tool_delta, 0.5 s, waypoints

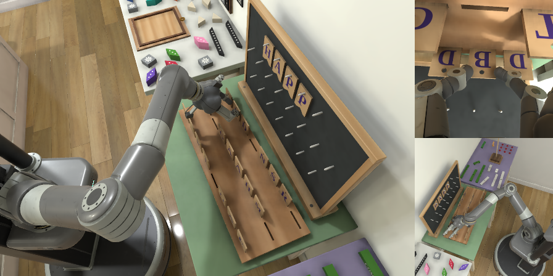R 23 767 606, 61 76 23, -36 0 93, 35, tips 0 -30 176, 30 124 157, 0 28 178, -30 125 156. Base. Camera 851, -7 85 53, 100 8 0

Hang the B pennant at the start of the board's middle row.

R496500506500500500493t500503500i500498501m500496500r500497502 B500500500
